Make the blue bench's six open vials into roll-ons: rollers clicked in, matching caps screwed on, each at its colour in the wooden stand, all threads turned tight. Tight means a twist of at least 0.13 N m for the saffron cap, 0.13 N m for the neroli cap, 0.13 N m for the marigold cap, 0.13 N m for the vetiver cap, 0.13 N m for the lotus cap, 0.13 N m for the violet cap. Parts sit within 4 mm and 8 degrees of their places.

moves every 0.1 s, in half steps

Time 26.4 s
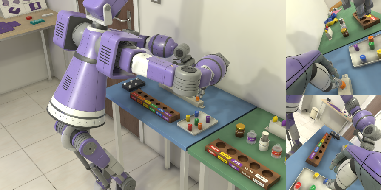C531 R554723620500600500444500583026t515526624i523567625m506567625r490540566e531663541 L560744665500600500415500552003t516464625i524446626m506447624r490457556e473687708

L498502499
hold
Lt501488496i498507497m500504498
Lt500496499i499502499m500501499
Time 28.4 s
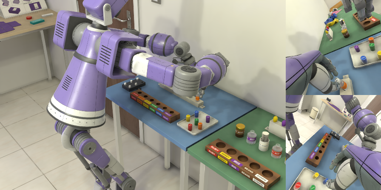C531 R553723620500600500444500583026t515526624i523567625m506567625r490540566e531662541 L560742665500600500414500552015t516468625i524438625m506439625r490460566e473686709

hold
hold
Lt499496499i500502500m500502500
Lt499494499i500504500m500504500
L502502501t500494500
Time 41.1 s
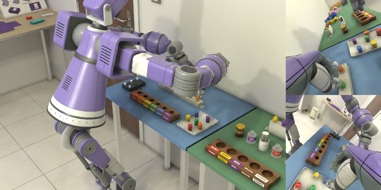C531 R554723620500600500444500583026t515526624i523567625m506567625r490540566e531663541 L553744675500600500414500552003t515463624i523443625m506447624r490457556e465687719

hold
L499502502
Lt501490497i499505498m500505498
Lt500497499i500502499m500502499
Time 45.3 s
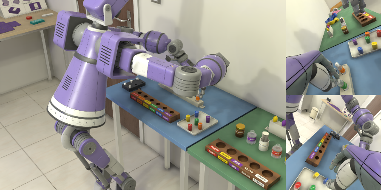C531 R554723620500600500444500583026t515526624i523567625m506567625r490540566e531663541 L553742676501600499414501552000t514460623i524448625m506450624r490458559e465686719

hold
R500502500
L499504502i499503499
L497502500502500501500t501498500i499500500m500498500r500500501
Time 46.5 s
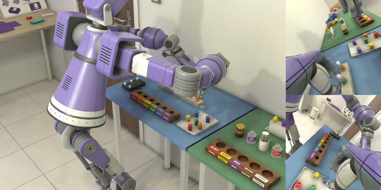C531 R554723620500600500444500583026t515526624i523567625m506567625r490540566e531663541 L547737680501600500414500552023t515472624i524434625m506434625r490460566e459684725

L421504562499500502500e423494556
L418506562
L415510562
L417504564
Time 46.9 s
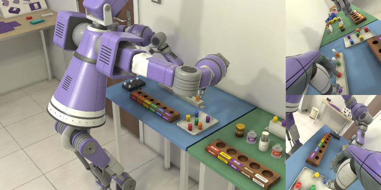C531 R553723620500600500444500583026t515526624i523567625m506567625r490540566e531663541 L530738693501600500414500551022t515472624i524435625m506434625r490460566e442683736

L417506564
L418506562
L418508565e411484523
L421506562e414480517
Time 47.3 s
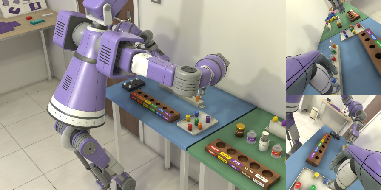C531 R553723620500600500444500583026t515526624i523567625m506567625r490540566e531662541 L513739706500600500414500552022t515472624i524435625m506434625r490460566e423682742

L420506563e413482512
L417506564e412484506
L418508562e416482501
L417508564
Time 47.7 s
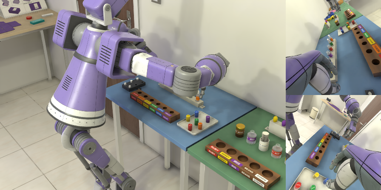C531 R553723620500600500444500583026t515526624i523567625m506567625r490540566e531663541 L496740719500600500414500552022t515472624i524435625m506434625r490460566e405678744

L418512562
L431524552
L450538539
L470542524
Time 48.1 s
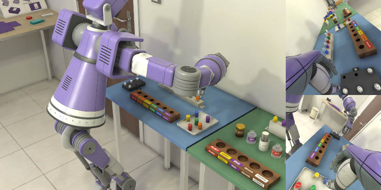C531 R553723620500600500444500583026t515526624i523567625m506567625r490540566e531663541 L482745730500600500414500552022t515472624i524435625m506434625r490460566e392676742

L487536510
L497522503
hold
hold
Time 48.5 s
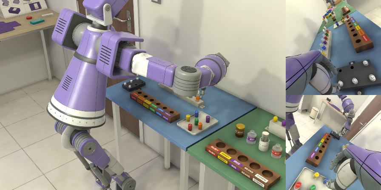C531 R553723620500600500444500583026t515526624i523567625m506567625r490540566e531663541 L480750731500600500414500552022t515472624i524435625m506434625r490460566e391677741

hold
L501508498
L501518498
L500528500
L500532500
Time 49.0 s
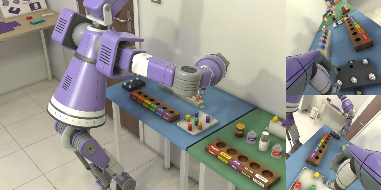C531 R553723620500600500444500583026t515526624i523567625m506567625r490540566e531663541 L480753731500600500414500552022t515472624i524435625m506434625r490460566e392679741

L500528500
L500520500
hold
L500504500
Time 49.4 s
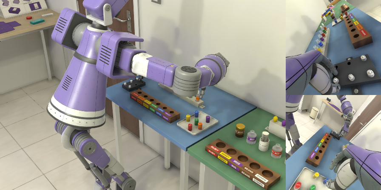C531 R553723620500600500444500583026t515526624i523567625m506567625r490540566e531663541 L480757731500600500414500552022t515472624i524435625m506434625r490460566e393681741

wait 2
Lt500498500i500502500m500502500
Lt500496500i500504500m500505500
hold
Lt500497500i500504500m500505500
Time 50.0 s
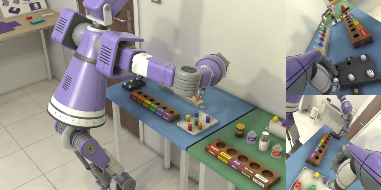C531 R553723620500600500444500583026t515526624i523567625m506567625r490540566e531663541 L480757731500600500414500552016t515469624i524438625m506438625r490460566e393681741

Lt500497500i500504500m500505500
Lt500497500i500504500m500505500
Lt500497500i500505500m500505500
Lt500497500i500505500m500505500
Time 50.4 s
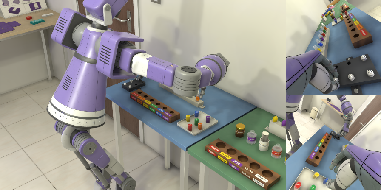C531 R553723620500600500444500583026t515526624i523567625m506567625r490540566e531663541 L480757731500600500414500552008t515466624i524442625m506443625r490460566e393681741

Lt500501500i500505500m500505500
Lt500498499i500501499m500501499
Lt500492498i499501499m500502498r500500498
Lt501489497i499502499r500500497
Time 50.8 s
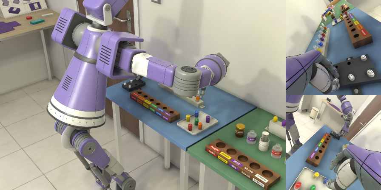C531 R553723620500600500444500583026t515526624i523567625m506567625r490540566e531663541 L480757731500600500414500552006t515466624i524444625m506445625r490460566e393681741

L500498500t501491498i499503499
L500488500i499505498m500504498r500500497
L500474500m500505498r500500497
L501454498
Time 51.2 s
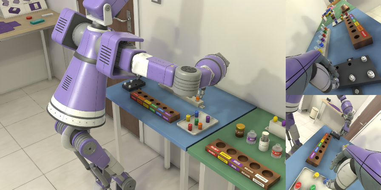C531 R553723620500600500444500583026t515526624i523567625m506567625r490540566e531663541 L480755731500600500414500552005t515464624i524444625m506445625r490460562e393680741

L504438495r500500497e491468505
L519426487e502472507
L536426475e519482508
L558450457i499504499r500499498e545500511
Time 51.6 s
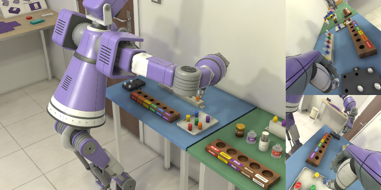C531 R553723620500600500444500583026t515526624i523567625m506567625r490540566e531662541 L484741728500600500414500552005t515465624i524444625m506445625r490460559e393675742

L574474447e568510512
L582494441
L582498443m499504498r500499499
L583500439
